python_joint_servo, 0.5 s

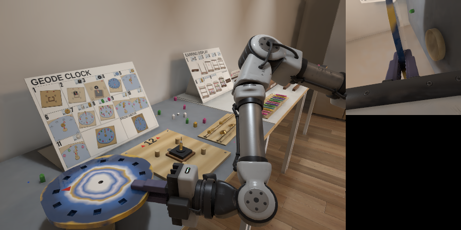R joints -32 112 -122 111 -158 93 38, 528 568 110, 83 55 -11, -10 -6 -99, 10. Torso joints 599. Base. Camera 203 750 426, 71 -59 -38, -63 -77 1
arm.servo_j([-0.553, 1.949, -2.135, 1.936, -2.751, 1.622, 0.660])
arm.gripper.move(0.010)
torso.move(0.599)
base.move(0.000, 0.000, 0.000)

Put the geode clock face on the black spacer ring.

arm.servo_j([-0.536, 1.954, -2.144, 1.990, -2.489, 2.019, 0.798])
arm.gripper.move(0.000)
